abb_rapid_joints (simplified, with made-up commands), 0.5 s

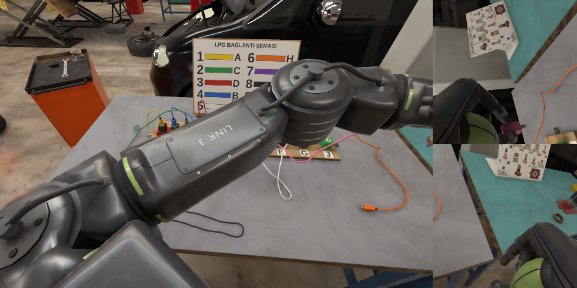R joints 103 80 -92 106 79 -64 41, 494 -396 1037, 3 17 -98, 98 -17 0, 12, tips 15 28 124, 15 66 125, 6 44 74, -10 40 66, -21 39 60. L joints 103 -18 -93 49 52 -79 21, 613 -129 1089, 39 55 -74, -81 59 1, 1, tips 15 -35 124, 16 -57 125, 7 -45 63, -10 -43 55, -22 -42 51. Torso joints 404. Base. Head 39 45. Camera 86 47 1375, 55 44 -71, 63 -78 0
T_ROB_R: MoveAbsJ [102.8,80.4,-91.9,105.8,79.3,-64.3,41.4], v10, fine, tool0;
T_ROB_R: g_MoveTo 11.8;
T_ROB_R: Set_thumb [14.8,27.8,124.1];
T_ROB_R: Set_index [15.1,65.6,125.3];
T_ROB_R: Set_middle [6.2,43.6,74.4];
T_ROB_R: Set_ring [-10.0,40.0,66.1];
T_ROB_R: Set_little [-21.3,38.7,59.5];
T_ROB_L: MoveAbsJ [103.0,-18.4,-93.1,49.4,51.9,-78.6,21.2], v10, fine, tool0;
T_ROB_L: g_MoveTo 0.9;
T_ROB_L: Set_thumb [15.2,-35.1,123.9];
T_ROB_L: Set_index [15.9,-57.5,125.0];
T_ROB_L: Set_middle [6.9,-44.5,62.6];
T_ROB_L: Set_ring [-10.0,-43.3,55.4];
T_ROB_L: Set_little [-22.0,-42.2,50.7];
Set_torso [403.8];
Set_base [0.0,0.0,0.0];
Set_head [39.0,45.3];

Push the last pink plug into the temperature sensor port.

T_ROB_R: MoveAbsJ [102.7,80.5,-91.9,105.8,79.3,-64.4,41.4], v10, fine, tool0;
T_ROB_R: g_MoveTo 11.5;
T_ROB_R: Set_thumb [14.7,27.9,124.1];
T_ROB_R: Set_index [14.4,66.1,124.8];
T_ROB_R: Set_middle [6.1,43.6,74.6];
T_ROB_R: Set_ring [-10.1,40.8,65.8];
T_ROB_R: Set_little [-21.1,38.6,59.5];
T_ROB_L: MoveAbsJ [89.7,-13.5,-93.6,57.9,34.5,-84.3,28.6], v300, fine, tool0;
T_ROB_L: g_MoveTo 0.0;
T_ROB_L: Set_thumb [19.1,-64.6,110.9];
T_ROB_L: Set_index [21.9,-28.5,110.0];
T_ROB_L: Set_middle [6.9,-44.5,62.5];
T_ROB_L: Set_ring [-9.9,-42.8,55.6];
T_ROB_L: Set_little [-21.3,-41.3,51.4];
